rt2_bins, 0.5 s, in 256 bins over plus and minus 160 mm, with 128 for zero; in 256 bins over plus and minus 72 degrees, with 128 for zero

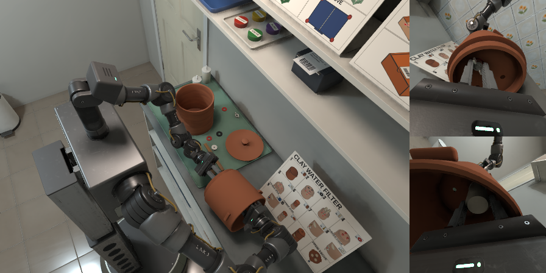R 436 -286 153, -9 99 -7, 32 10 94, 51. L 424 -163 144, 9 -99 7, -73 -12 -67, 21. Base. Camera 33 -644 1317, 32 49 -81, 85 -53 1

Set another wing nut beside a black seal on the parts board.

0 127 128 127 128 129 128 103 128 128 128 128 128 128 141 128 128 128
